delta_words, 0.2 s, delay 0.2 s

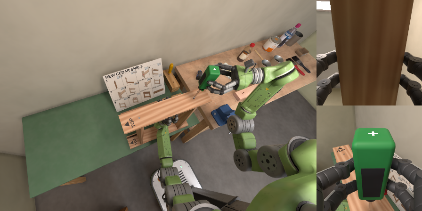R 256 451 341, -95 32 4, 3 -4 100, 34, tips 19 -21 144, 18 29 147, -18 28 147, -18 -23 144. L 121 629 287, 0 -100 0, -40 0 92, 86, tips 19 52 146, 18 -50 146, -18 -50 146, -18 52 146. Base. Camera 1035, 10 90 43, 99 -11 0

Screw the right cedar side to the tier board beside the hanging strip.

R left 1 down 10 away 5 tipnear 1 cw 1 close 15t500540477i500442460m500443460r500551465 L down 1 away 1 tipaway 0 close 15t500497500i500505500m500504500r500493500 B500500500
